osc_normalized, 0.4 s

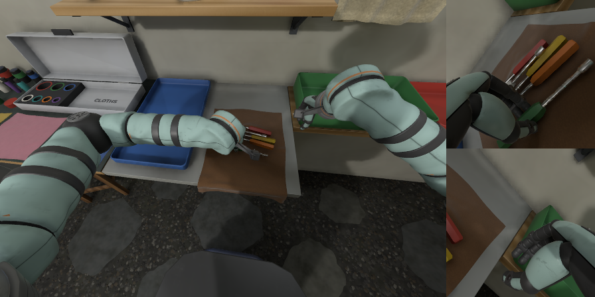R 566 -157 92, 0 0 -100, 100 1 0, 20, tips 13 23 104, 18 56 105, 4 56 105. L 511 25 18, -1 0 -100, -98 19 1, 13, tips 12 -25 104, 18 -50 106, 3 -51 105. Base. Head 9 41. Camera 213 12 454, 54 11 -83, 14 -99 -4

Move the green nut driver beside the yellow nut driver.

[0.000, 0.000, 0.000, 0.000, 0.000, 0.000, 0.50, 0.000, 0.000, 0.000, 0.000, 0.000, 0.000, 0.000, 0.000, 0.000, 0.006, 0.000, 0.133, -0.011, -0.014, 0.000, 0.99, 0.000, 0.000, 0.000, 0.000, 0.000, 0.000, 0.000, 0.000, 0.000, 0.000, 0.000, 0.000, 0.000, 0.000]
